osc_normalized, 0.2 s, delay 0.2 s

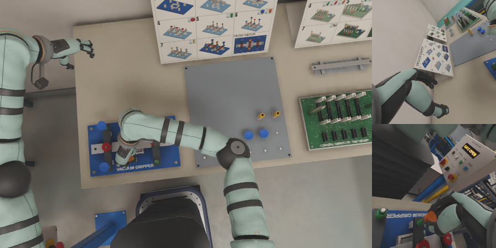R 385 60 95, 0 0 -100, -71 71 0, 15, tips 13 24 104, 20 53 105, 4 52 105. L 661 122 296, 0 0 -100, -49 87 0, 50, tips 13 -8 105, 20 -71 106, 5 -71 106. Base. Camera 308 -125 1042, 17 -2 -99, -15 -99 0

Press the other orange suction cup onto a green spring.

[0.000, 0.000, 0.008, 0.000, 0.000, 0.000, 0.47, 0.000, -0.015, 0.000, 0.002, 0.012, 0.001, 0.001, 0.015, 0.001, 0.002, 0.002, -0.001, 0.000, 0.000, 0.000, -0.24, 0.000, 0.000, 0.000, 0.000, 0.000, 0.000, 0.000, 0.000, 0.000, 0.000, 0.000, 0.000]
